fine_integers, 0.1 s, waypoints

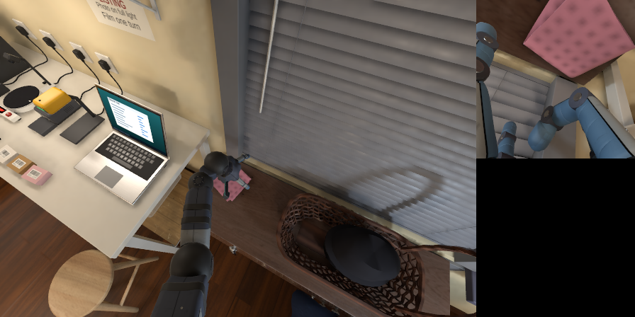R 539 208 140, 36 2 -93, 29 95 13, 118, tips 0 -87 147, -20 0 94, 0 47 147, -92 0 144. Base. Camera 258 31 855, 43 23 -87, 47 -88 0
53883,20789,14031,4452,27446,1077,11796,0,-8687,14663,-2039,0,9400,8,4709,14660,-9199,2,14368,0,0,0

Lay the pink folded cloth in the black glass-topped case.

53884,20788,12031,4359,27511,1060,11774,0,-8650,14664,-2046,-1,9372,9,4766,14696,-9233,2,14369,-39,-1,0
